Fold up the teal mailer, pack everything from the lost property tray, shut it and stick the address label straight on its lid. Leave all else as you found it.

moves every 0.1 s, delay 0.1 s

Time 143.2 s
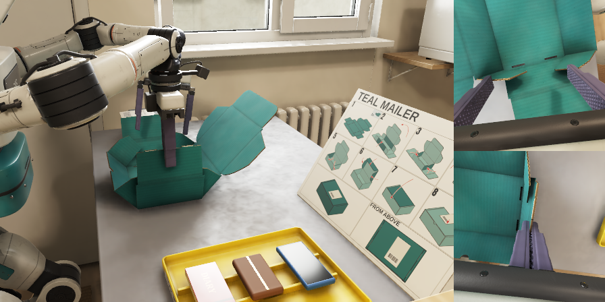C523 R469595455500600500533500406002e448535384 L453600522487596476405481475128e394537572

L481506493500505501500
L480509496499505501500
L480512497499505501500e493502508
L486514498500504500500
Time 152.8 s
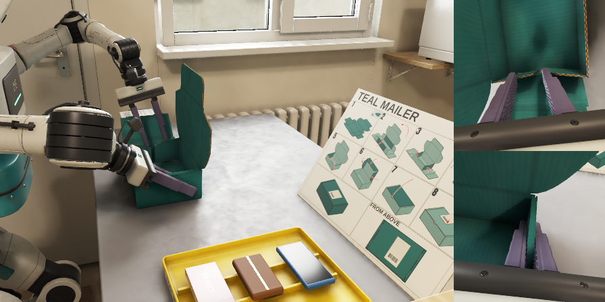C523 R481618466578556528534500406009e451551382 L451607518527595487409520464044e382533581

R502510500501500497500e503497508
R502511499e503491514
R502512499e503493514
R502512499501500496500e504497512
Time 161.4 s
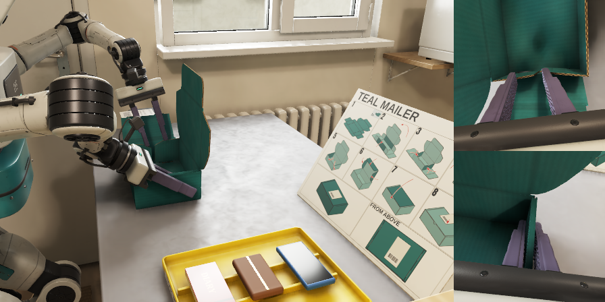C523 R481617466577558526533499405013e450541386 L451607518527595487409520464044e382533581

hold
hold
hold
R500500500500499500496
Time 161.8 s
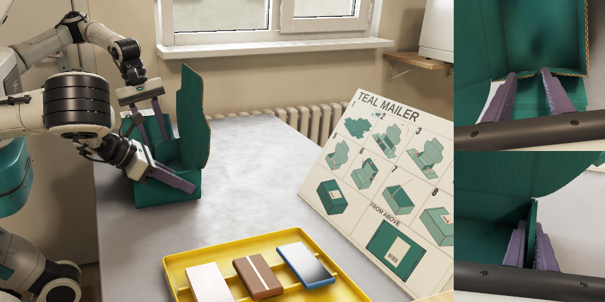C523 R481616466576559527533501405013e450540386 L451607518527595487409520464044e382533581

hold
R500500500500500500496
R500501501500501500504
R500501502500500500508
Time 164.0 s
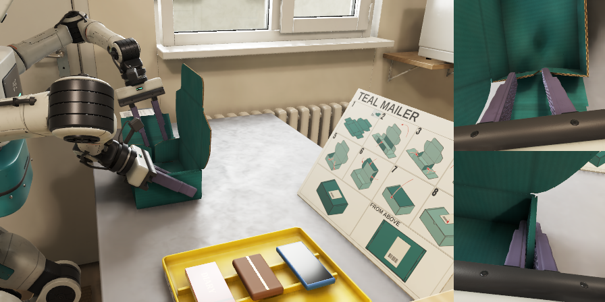C523 R481618466578557527533501406009e451542387 L451607518527595487409521464044e382533581

R501515501501500495500e505500520
R501516501e505497526
R501517500502500494500e505497528
Re506505522
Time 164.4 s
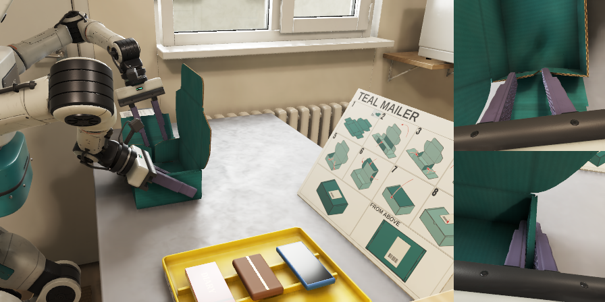C523 R481619466578557528533501406010e450536391 L451607518527595487409521464044e382533581

R501517500501500494500
hold
hold
R501514500501500494500
R501511501501500495500e507520504
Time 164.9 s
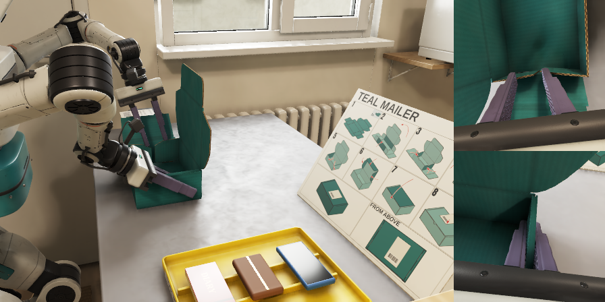C523 R481619466578557528533501406010e450533394 L451607518527595487409521464044e382533581

R501508501501500496500e506520500
R501506501e505517501
Re505514503
hold
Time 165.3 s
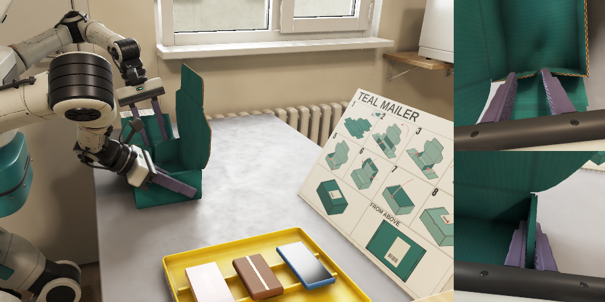C523 R481619466577557527533501406010e450535391 L451607518527595487409521464044e382533581

hold
hold
R500499502500500497510e503510499
R499494502499500499504e501509494
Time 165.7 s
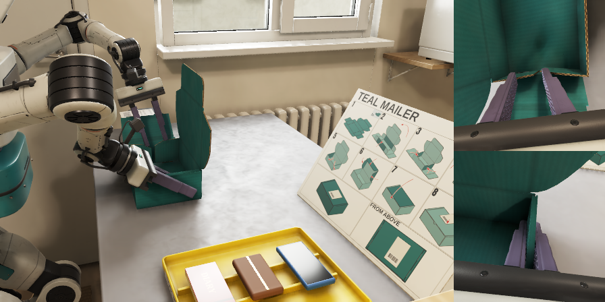C523 R481619466577558527533501406010e450535391 L451607518527595487409521464044e382533581

R500492503500500499500e500505496
R500495502
R500499502
R501502501501500498500
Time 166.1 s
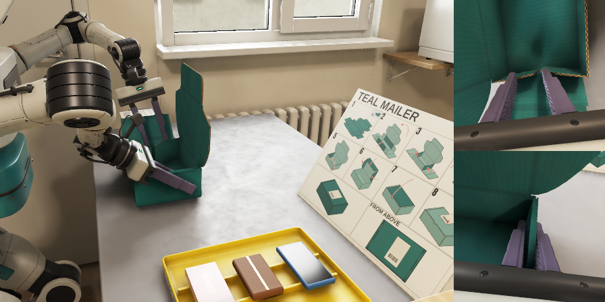C523 R481616467577558526533500406014e450536389 L451607518527595487409520464044e382533581

R502505501501500498500
R502507501502500497500
R502508500
R501510499500500498500
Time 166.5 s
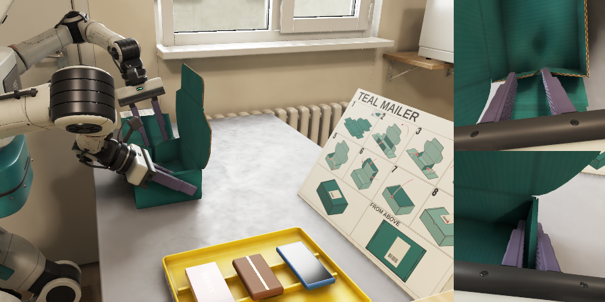C523 R481617467579555528533501406014e451539389 L451607518527595487409521464044e382533581

R501512499
R501513499
R501512498
R502512498500501497500
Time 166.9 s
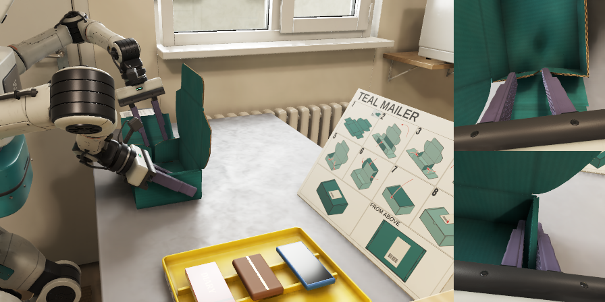C523 R481618467578556528533500406015e451539389 L451607518527595487409521464044e382533581

R502511498
R502511498500501496500
R503510497
R503510497500502496500
R503510496
R503510496500502495500
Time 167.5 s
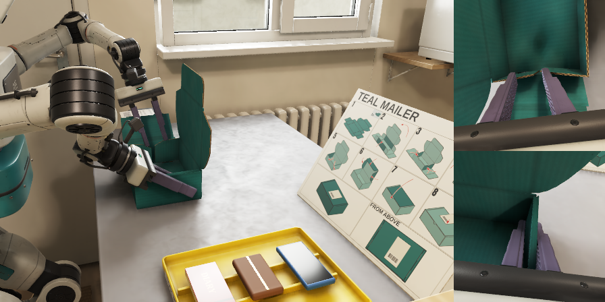C523 R481618467578557527532500405014e451539390 L451607518527595487409521464044e382533581

hold
R503510496499503495500
R503510495
hold
R503510495499504495500
R504510494
hold
hold
R504510494
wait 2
R504510493498505495500
hold
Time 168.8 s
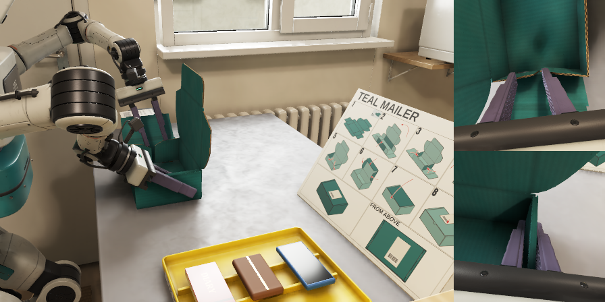C523 R481618466578557526532500405015e451539390 L451607518527595487409521464044e382533581

R504510493498505494500
R504510492
R504510492
R504510491498506494500
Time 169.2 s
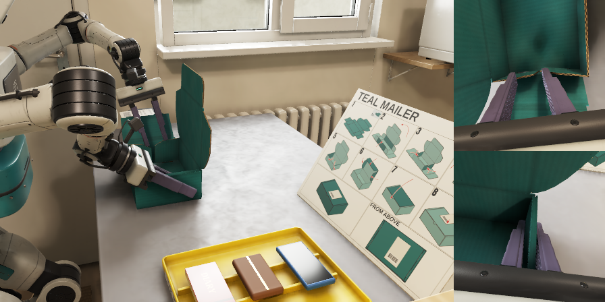C523 R481618466578557525531499405015e451539390 L451607518527595487409521464044e382533581

R504510491
R504510491498506494500
hold
R505510491497506494500
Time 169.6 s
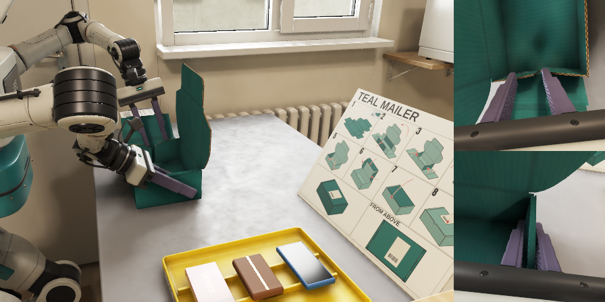C523 R481618465579557523530498405015e451539391 L451607518527595487409521464044e382533581

hold
R505510491
hold
R505510491
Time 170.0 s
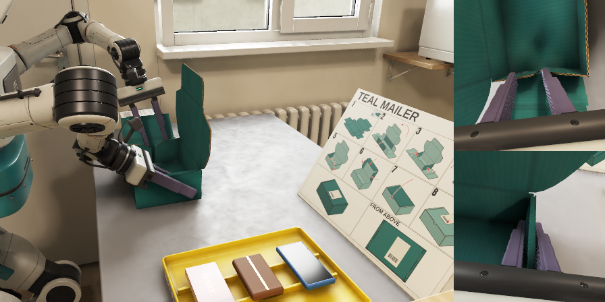C523 R481618465579557522529497404016e451539391 L451607518527595487409521464044e382533581

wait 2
R504506494499504495500
R503501497500502497500
R502498501502499499500 L499511501501500504500
R500494503503497500500 L499511501500500505497
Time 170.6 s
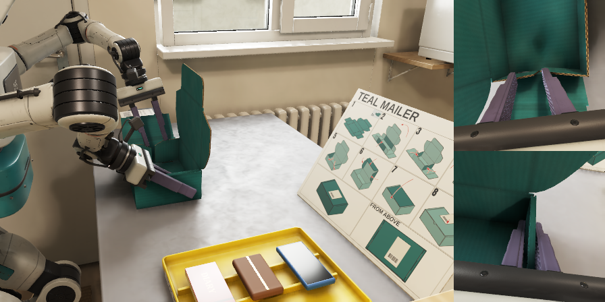C523 R481618465578558523530498405014e451539391 L451607518527595487409520464044e382533581

R499493502501497501500 L498511501499500506500
R499495501500499501500 L497512501498500507496
L498512501499500507500
L499511501499500506500
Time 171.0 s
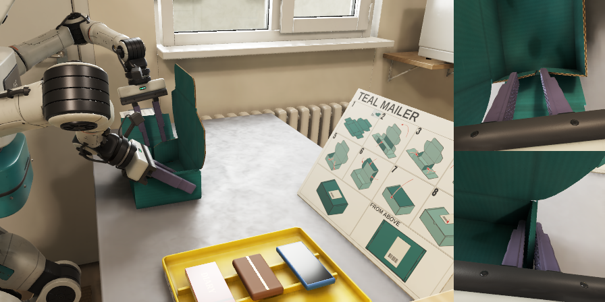C523 R480616466576559527533501406014e449537387 L450607517520597484408513464038e383534580

hold
hold
hold
R501501500499500501495
hold
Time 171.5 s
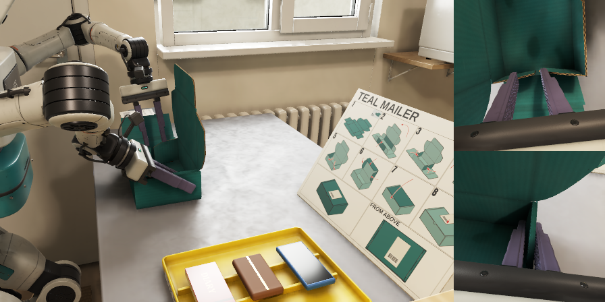C523 R480615466576559527533501406014e449537387 L450607517518597483407511464039e384535580

R501501500500500500500
hold
hold
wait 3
R502504502501500498500
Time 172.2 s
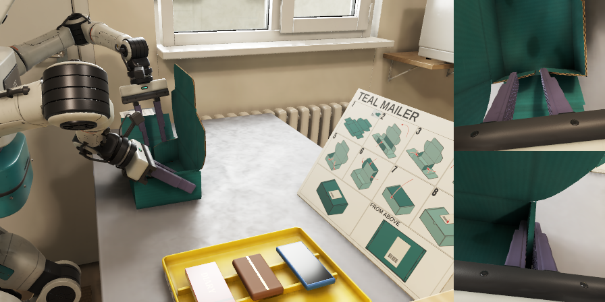C523 R481616466576559527533500406009e449537387 L450607517518597483407511464039e384535580

R503507502501500497500
R503509501501500497500
R502510501
R501511501501500499500
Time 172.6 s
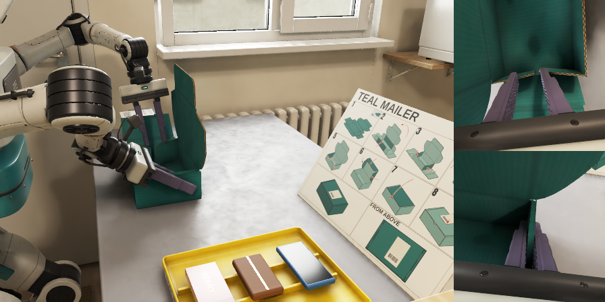C523 R481617466579556527533500406009e450539388 L450607517518597483407511464039e384535580

R501512500501500499500
R501514500
R501516500501500499500
R501517500501500498500e505507509
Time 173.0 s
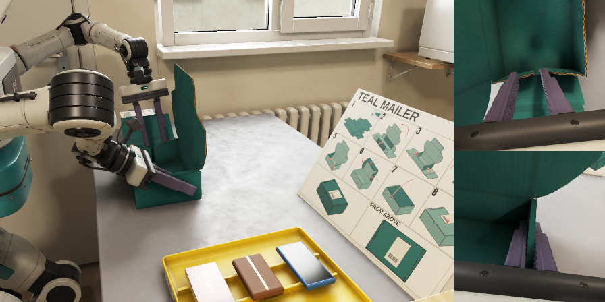C523 R481617466579555527533500406009e451540389 L450607517518597483407511464039e384535580

R501517500e504504514
Re504507512
R502516500
hold
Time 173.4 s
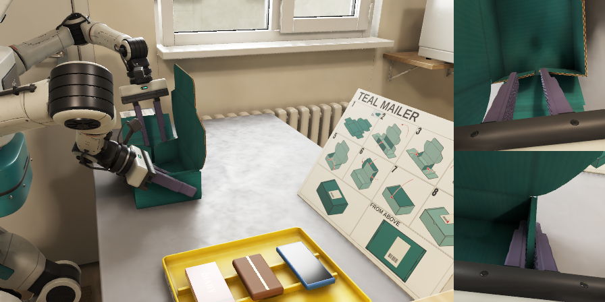C523 R481618466578556527533500406009e450537390 L450607517519597483407511464039e384535580

R502515500
R502513500501500495504
R502508501501500496500e505515501
R501503502500500498500e503515497
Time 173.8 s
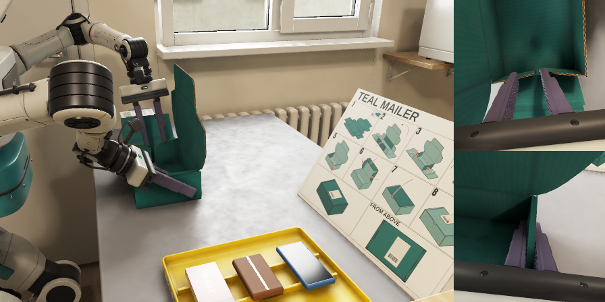C523 R481619466578557527533500406009e450537390 L450607517518597483407511464039e384534580

R501497502500500498500e501509498
R502494501500501498500
R502494501
hold
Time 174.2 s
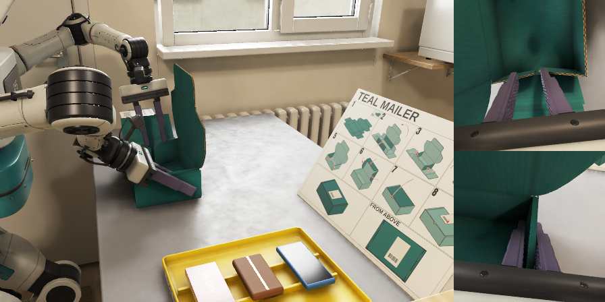C523 R481617467576559527533500406014e450539388 L450607518518597483407511464039e384535580

R502502501501500498500
R502505501501500497500
R502508500501500497500
R502510500501500498500
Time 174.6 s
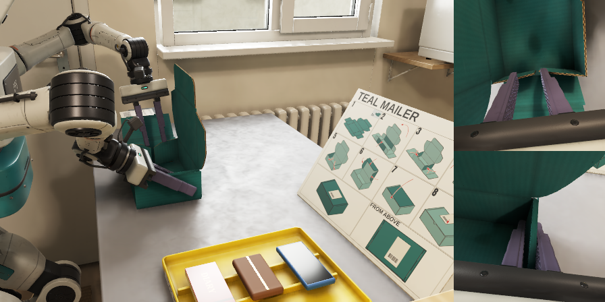C523 R481617467578556528533500406014e451540388 L450607517518597483407511464039e384534580

R501513499501500498500
R501515499
R501517499501500497500e505505511
R502517498e504500518
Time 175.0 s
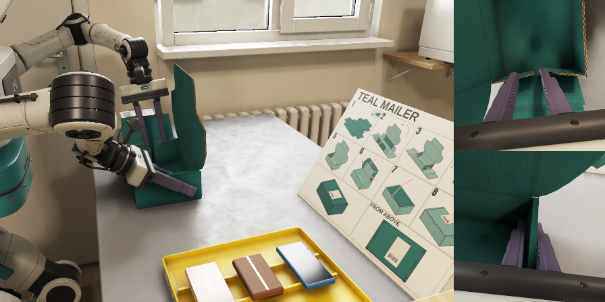C523 R481618467579555528533501406014e451541389 L450607517518597483407511464039e384535580

R502517497500501496500e505505515
R503516496e504513514
R503516495499502495500e506515512
hold
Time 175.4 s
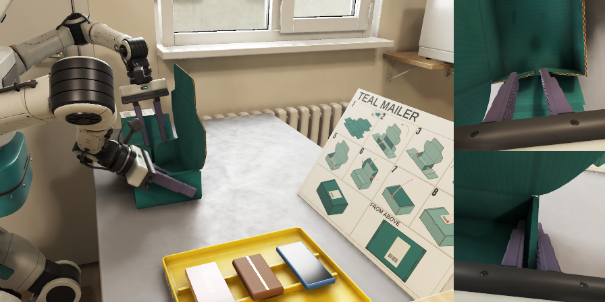C523 R481618467578556528533501406014e450536392 L450607517519597483407511464039e384534580

R504515494500503494500
R504515494500504494500
R504515493499504494500
hold
R504514493499504493500
R505514492499505493500
R505514492498505493500
R505514491498506493500
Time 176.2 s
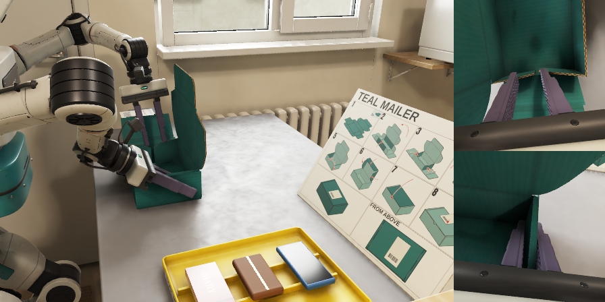C523 R481619466578557527532500405015e450536391 L450607517518597483407511464039e384534580

hold
R505514490498506493500
hold
R505514489497507493500
hold
R506514489
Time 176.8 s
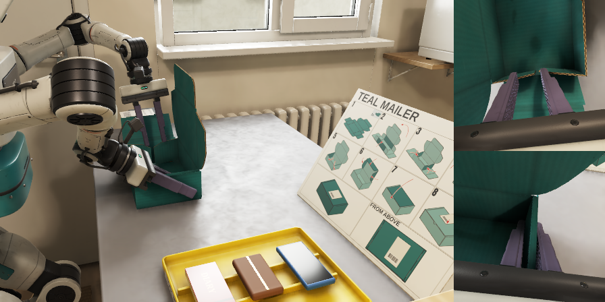C523 R481619466578557526532499405016e451536392 L450607517518597483407511464039e384534580

R506514489497507493500
hold
R505514489498507493500
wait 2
R505515489
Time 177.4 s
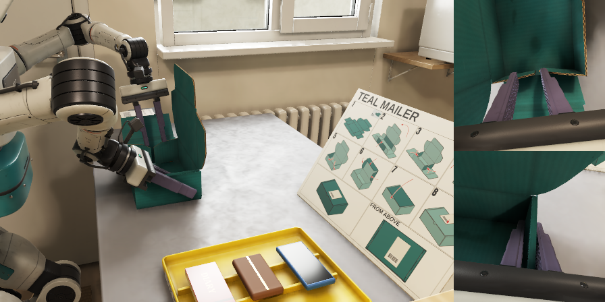C523 R481619466578557525531499405016e451537392 L450607517518597483407511464039e384534580

R506516489497507492500
R506516488
hold
R506516487497508492500
hold
R506516487497508492500
R506516487496508492500
R506516487
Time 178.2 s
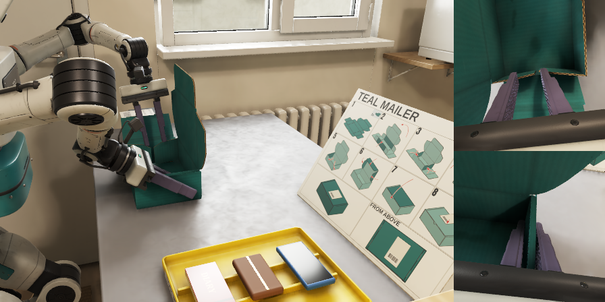C523 R481619466579557524530499405016e451537392 L450607517518597483407511464039e384534580

R506516487497508492500
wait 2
R506516487497508492500
R506516486
R506516486497509492500
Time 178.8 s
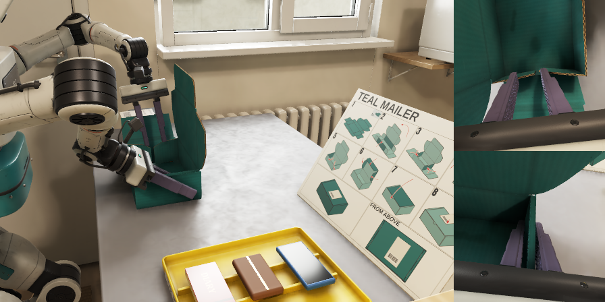C523 R481619465579557523529498404016e451537393 L450607517518597483407511464039e384534580

R506516486
R506515486497509492500
hold
R507515486
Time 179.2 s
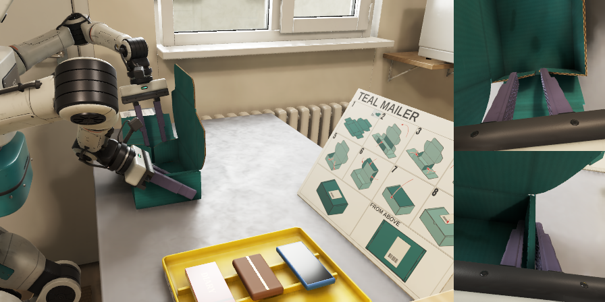C523 R481619465580557521528497404016e451537393 L450607517518597483407511464039e384534580

R507515486496509492500
R507515485
R507515485497509492507 L499511502
R508515485497509492500
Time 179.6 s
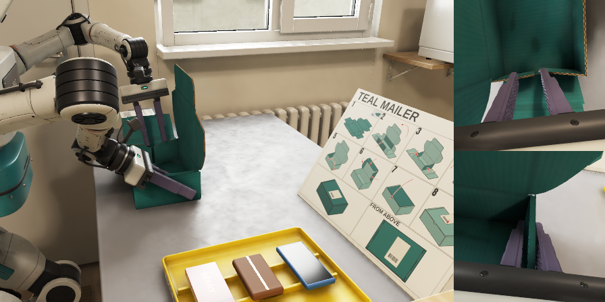C523 R481619464580557520527496404016e451537394 L450607518519597483407512464039e384534580

R508514487497508492500 L498511501501500504500
hold
hold
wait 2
R506509492500504494500 L495493504505505499500
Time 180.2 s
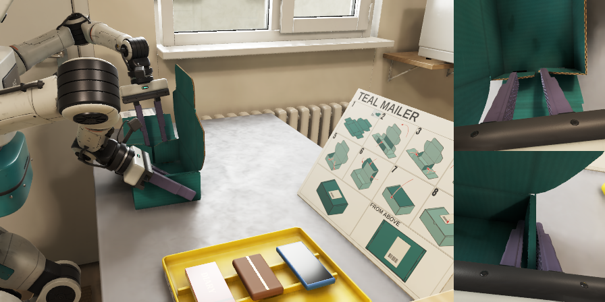C523 R481619464580557519526495404017e451537395 L450607518518597483407511464039e384534580

R503504496502501497500 L491475509509511495503
R501498501503498499500 L488463512514518490500
R498494508504493500507e497501485 L487461516517523487503
R498495506e499503486 L486464518519525485500
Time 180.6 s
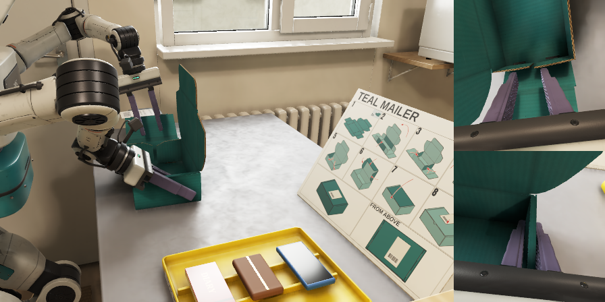C523 R481618464579557521527498404014e451537393 L447598521525597492405523481042e379529581

Re500502495 L487468520519525485500
R500503500501500499500 L492478526519524485500
R500506500 L497488532518524485503e461510520
R501508500501500498500 L501498537518525485500e456522523
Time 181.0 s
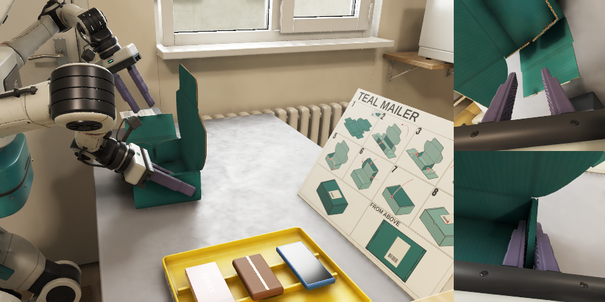C523 R481617465579556526531500405012e450538390 L442584531547588506414544527043e365525587

R501510499 L504504541519525485500e452533523
R500510499500500499500 L505507542519524485500e447541520
L506507540518524485500
R501508499 L507513534516521487500
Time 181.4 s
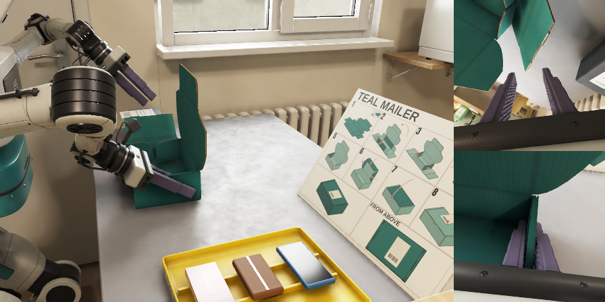C523 R480618465579556526531501405013e451539390 L443584548569572506444548568046e343539597

L508523527513517490503
L510534516508510494500
L511540505
L510527492
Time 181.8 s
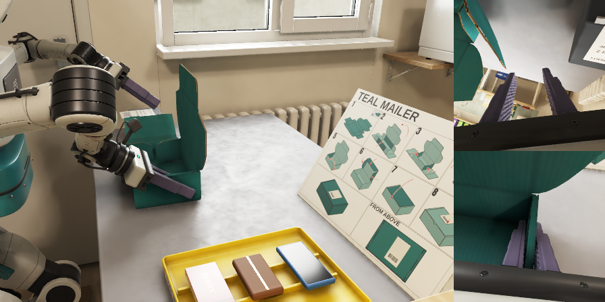C523 R480619465578557526531501405013e451539390 L446593560580559499472540587046e327553598

L508509484500499500500
L506498484500499499500
L506494483499499498500
L513495470499498498500e536487499
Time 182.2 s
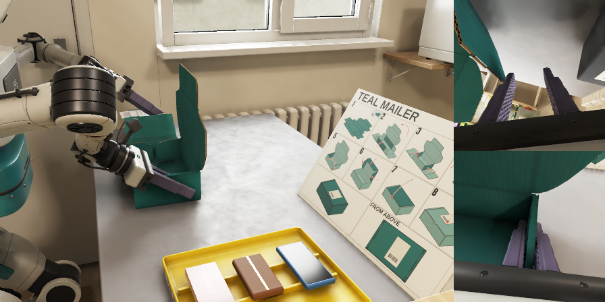C523 R480619465578557526531501405013e451539390 L450599555581558499472540587049e335552599

L520497455499499498500e559483493
L521495450e563483488
L517501449e562487483
L516509455e558493479
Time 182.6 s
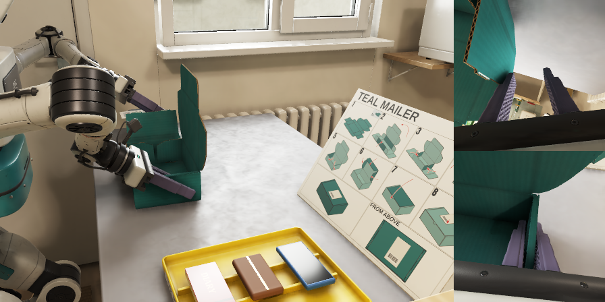C523 R480619465578557525530501405013e451539390 L456595538583555500471543586049e355545596

L513510463e546499481
L509518474501500500500e535507485
L506524483502501500497e526509487
L503524491508501503500e525503484
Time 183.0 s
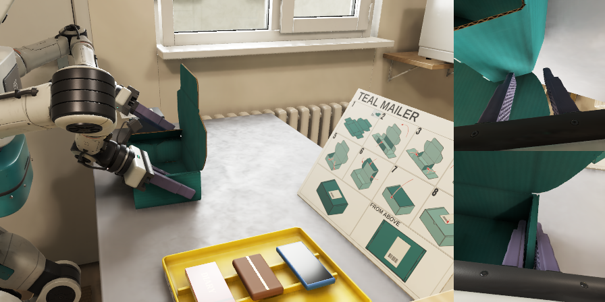C523 R480619465578557526531501405013e451539389 L462600522583556501471542586049e377545588

L502521496514500505494
L501521498517500507500
L501522500518500507500
L500520501518500507496
